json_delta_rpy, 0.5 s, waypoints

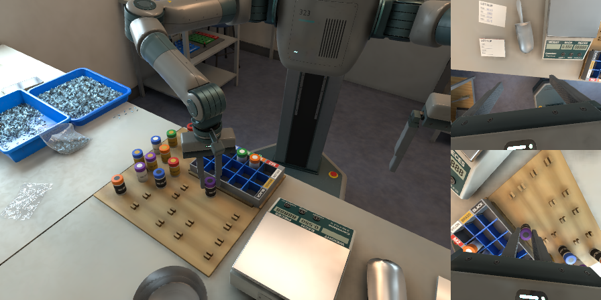R 651 -171 62, 0 0 -100, 52 -86 0, 31. L 608 310 237, 0 0 -100, 0 -100 0, 128. Base. Camera 1166 76 689, -69 -27 -67, -36 93 0

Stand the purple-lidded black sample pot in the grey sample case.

{"right": {"position": {"x": -4.5, "y": -4.0, "z": 34.5}, "rotation": {"roll": -0.1, "pitch": 0.2, "yaw": 0.0}, "grip": 0.16}, "left": {"position": {"x": 0.2, "y": 0.0, "z": -0.1}}, "base": {"forward": -0.1, "left": 0.1, "turn_left": 0.0}}
